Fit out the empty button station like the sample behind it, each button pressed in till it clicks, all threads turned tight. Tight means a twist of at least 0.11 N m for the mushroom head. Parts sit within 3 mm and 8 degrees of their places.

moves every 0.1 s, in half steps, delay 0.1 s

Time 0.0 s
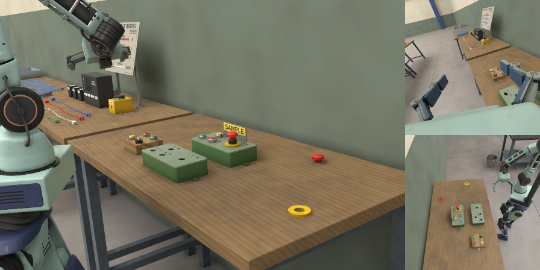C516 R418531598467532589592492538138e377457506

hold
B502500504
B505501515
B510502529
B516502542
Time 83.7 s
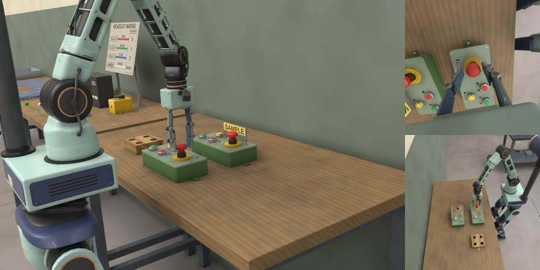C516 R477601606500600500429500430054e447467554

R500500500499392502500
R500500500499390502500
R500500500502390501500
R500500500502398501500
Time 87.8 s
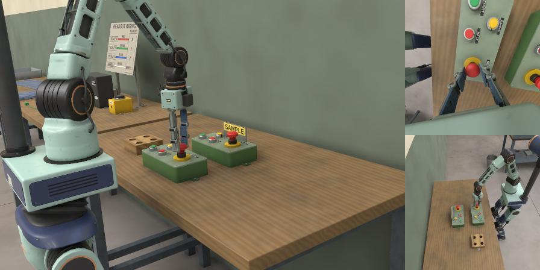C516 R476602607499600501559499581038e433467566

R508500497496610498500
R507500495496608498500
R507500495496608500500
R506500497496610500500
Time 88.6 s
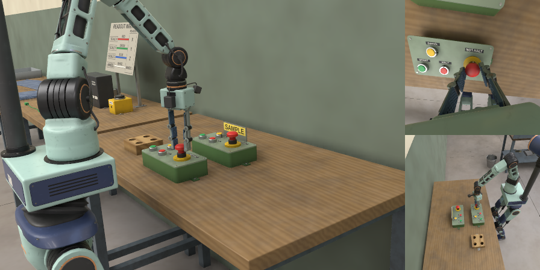C516 R476602606499600500576501436039e423470575

hold
R504500497498508499500
hold
hold
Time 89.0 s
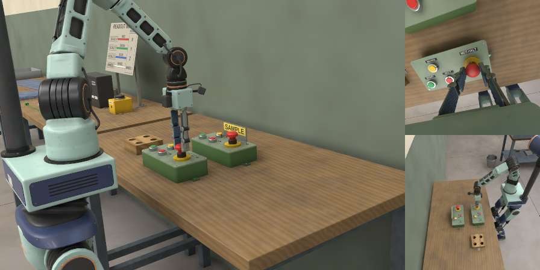C516 R476602607500600500555501416038e418472579

hold
R504500497498504499516
hold
hold
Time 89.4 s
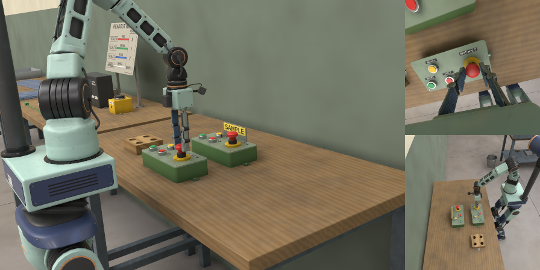C516 R477601606500600500553500415045e418472579

R498502499500500500500
hold
hold
hold
Re487508511
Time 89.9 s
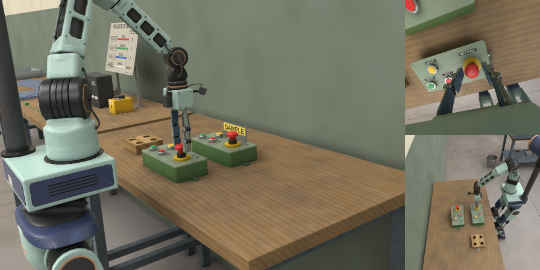C516 R477602606500600500553500415054e418472579

Re474516525
Re464524533
Re461528536
Re460532538
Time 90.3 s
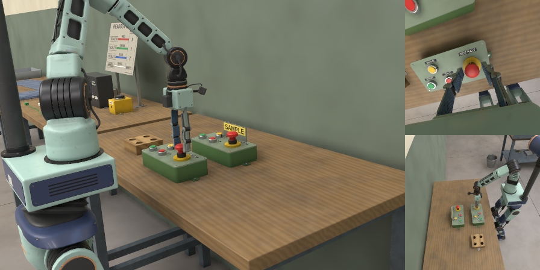C516 R477602606500600500553500415054e413475584

R500500500e461538540
Re461542540
Re461548540
Re463552541
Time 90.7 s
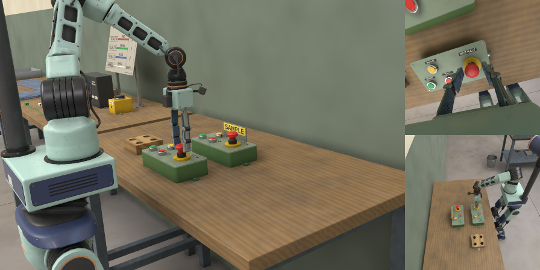C516 R477602606500600500553500415054e405483593

R500492500500500500516e470540527
R500476500e482510504
R499460497501490498500e484482483
R499448497504470493500e481462463
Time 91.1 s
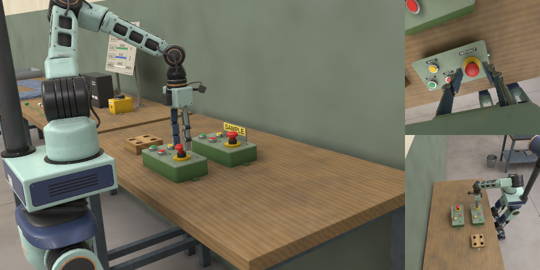C516 R477599606500600500554500416064e398491598

R497446496506450489500e475448444
R494448495507434486500e478440430
R493452492510426485500e483434416
R492454489510428485500e493436410
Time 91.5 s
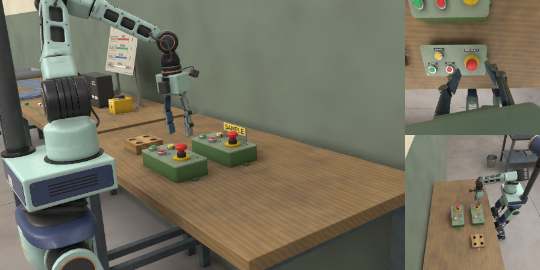C516 R476588606507600505579498439070e393480586

R492462489506444488500e497450424
R495472493501470494500e497472453
R496482498499486497500e496488478
hold
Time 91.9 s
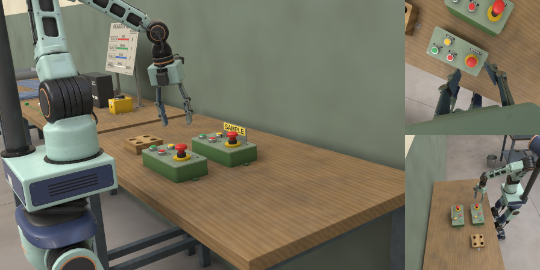C516 R475579603512598515597492476070e392469570

hold
hold
hold
hold
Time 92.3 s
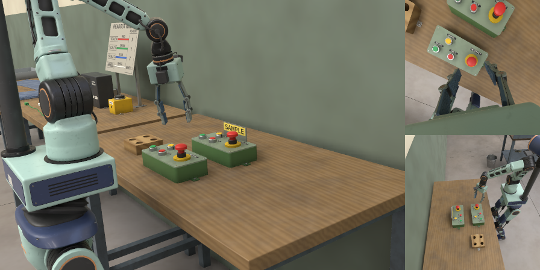C516 R474578603512598515597491478070e392469569

hold
hold
hold
hold
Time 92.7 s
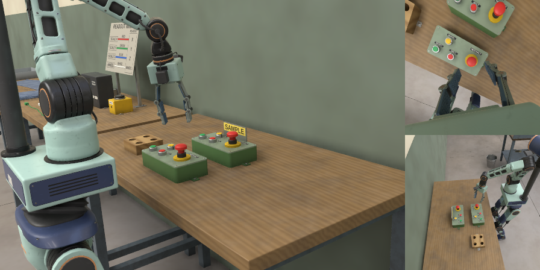C516 R474578603512598515597491477070e392469569

hold
hold
hold
hold
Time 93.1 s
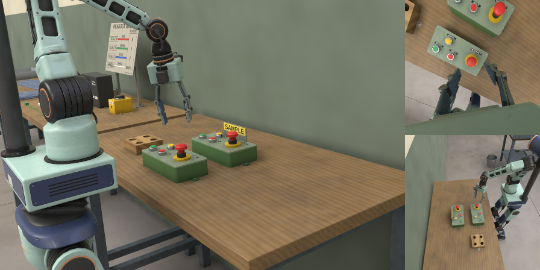C516 R474578603512598515597491477070e392469569

done
